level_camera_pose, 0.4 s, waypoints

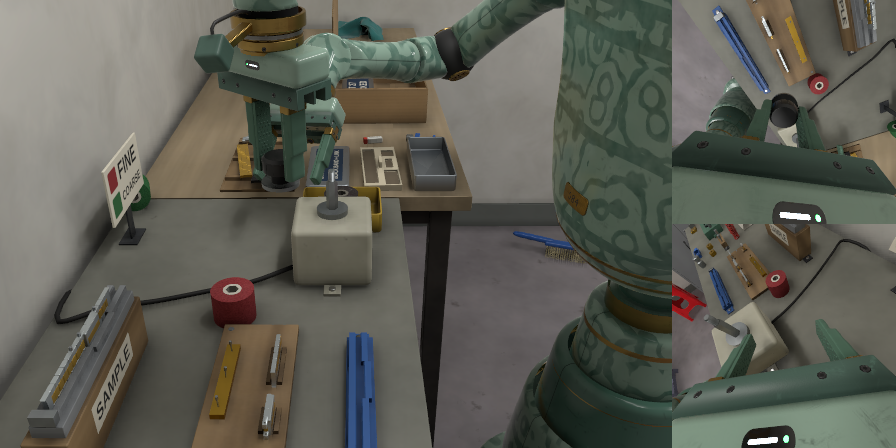R -78 408 881, -26 61 -75, -91 10 40, 84. L -63 274 617, 1 100 0, -75 1 66, 34. Base. Camera 528, -1 49 87, 100 2 0
R480602470474561425409510540084 L484568404501600500425501566034 B500500500

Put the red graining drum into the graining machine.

R468604449491561421402507517084 L484568404501600500425501566000
